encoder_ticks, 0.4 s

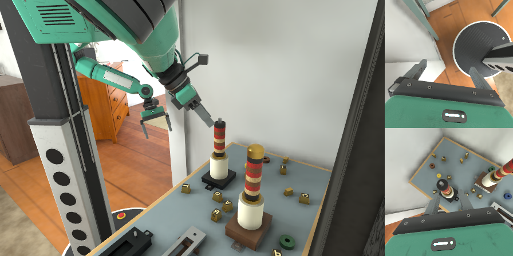R joints 69 41 -118 132 11 -76 -81, 424 -128 1009, 58 13 -81, 22 -98 0, 48. L joints -49 4 8 113 34 -51 97, 165 264 777, 29 -28 -92, -88 -46 -14, 110. Torso joints 862. Base. Camera 451 -747 1254, -11 91 -40, 99 10 -3
2832,2514,707,3549,2171,1186,1132,48,1489,2098,2140,3330,2430,1467,3150,110,862,0,0,2048

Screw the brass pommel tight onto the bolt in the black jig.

2831,2623,705,3524,2248,1224,1181,48,1488,2098,2141,3334,2429,1464,3151,110,860,0,0,2048
